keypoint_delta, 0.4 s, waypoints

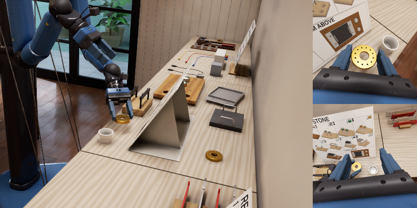R -139 282 1052, 75 64 -14, -19 0 -98, 70. L -83 536 1132, 31 56 -77, -93 0 -38, 61. Base. Camera 603, 4 38 92, 100 -10 0

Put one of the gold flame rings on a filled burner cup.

R500500501 L531451566533499506508499513 B500500500
